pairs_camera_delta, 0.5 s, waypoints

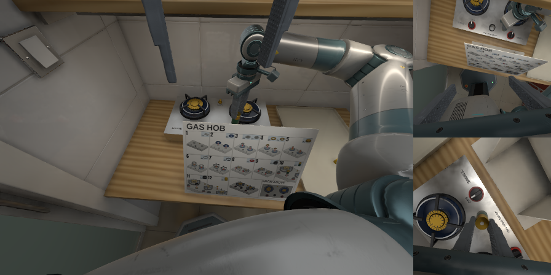R 129 -103 585, 0 60 80, -73 54 -41, 32. L 20 -103 190, 1 60 80, 96 -22 16, 128. Base. Camera 586, 0 -60 -80

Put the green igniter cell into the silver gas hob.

R: position x=-73 y=+9 z=+25 rotation rx=+0.5 ry=-3.8 rz=-5.0 grip=-13 | L: position x=+0 y=+0 z=+0 | base forward=+0 left=+0 turn_left=+0.0
